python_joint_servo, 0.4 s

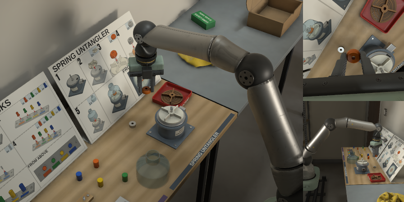R joints 20 32 21 70 -11 80 -131, 621 -76 144, 0 0 -100, -75 -66 0, 30. Torso joints 355. Camera -45 836 1125, 42 -60 -68, -82 -58 0
arm.servo_j([0.351, 0.550, 0.363, 1.220, -0.193, 1.401, -2.293])
arm.gripper.move(0.030)
torso.move(0.355)

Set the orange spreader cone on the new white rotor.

arm.servo_j([0.449, 0.304, 0.381, 1.573, -0.119, 1.288, -2.338])
arm.gripper.move(0.000)
